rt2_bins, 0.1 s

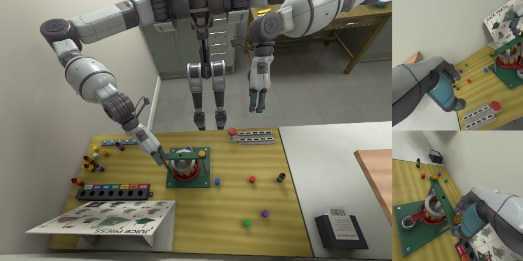R 708 -203 234, -1 -1 -100, 79 61 -1, 42, tips 21 28 153, 33 91 155, 9 88 155. L 549 206 351, 1 0 -100, -100 1 -1, 59, tips 21 -18 153, 34 -98 155, 9 -98 155. Base. Camera 1045 54 899, -55 -12 -82, -2 99 -13

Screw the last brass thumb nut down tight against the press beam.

0 128 127 128 128 128 150 168 128 128 128 128 128 128 128 128 128 128 128 128 128 128 128 128 128 128 128 128 128 128 128 128 128 128 128 128
